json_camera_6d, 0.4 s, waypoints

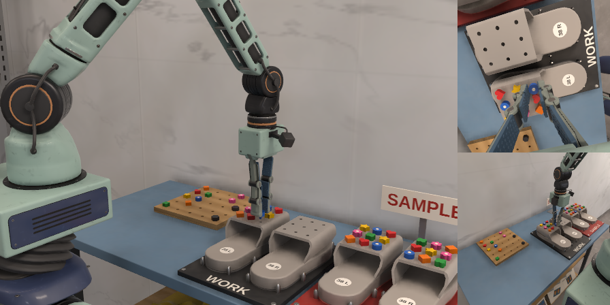R 72 119 1173, 0 97 24, -62 19 -76, 18. Base. Camera 536, -1 -97 -25
{"arm": {"position": [0.072, 0.119, 1.173], "rotation": [0.787, 0.147, -0.599, -0.617, 0.188, -0.764], "gripper": 0.018}, "base": [0.000, 0.000, 0.000]}

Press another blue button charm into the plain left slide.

{"arm": {"position": [0.072, 0.137, 1.178], "rotation": [0.787, 0.147, -0.599, -0.617, 0.189, -0.764], "gripper": 0.009}, "base": [0.000, 0.000, 0.000]}
